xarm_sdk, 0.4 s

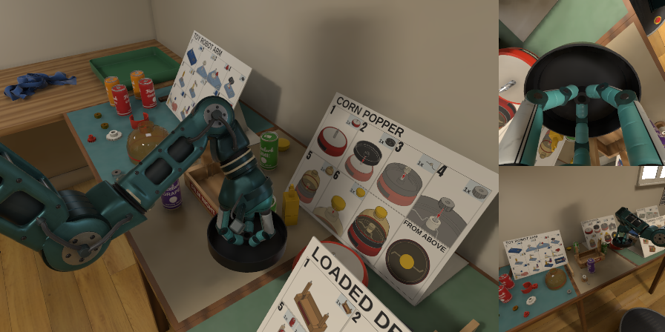R 475 39 927, -1 0 -100, -44 90 0, 16, tips 0 -15 152, 13 8 151, -16 9 152. Base. Camera 275 -392 1455, 34 72 -60, 90 -44 -1
arm.set_servo_cartesian([474.9, 38.6, 926.7, 179.8, -0.2, -154.1])
arm.set_gripper_position(90)
arm.move_thumb(0.0, -14.9, 151.7)
arm.move_index(13.3, 7.7, 151.1)
arm.move_middle(-15.8, 9.1, 151.8)
base.move(0.0, 0.0, 0.0)

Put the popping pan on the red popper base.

arm.set_servo_cartesian([485.8, 39.0, 938.1, 179.8, -0.1, -148.2])
arm.set_gripper_position(4)
arm.move_thumb(0.0, 8.7, 137.8)
arm.move_index(-14.5, -7.2, 130.3)
arm.move_middle(16.2, -7.9, 128.8)
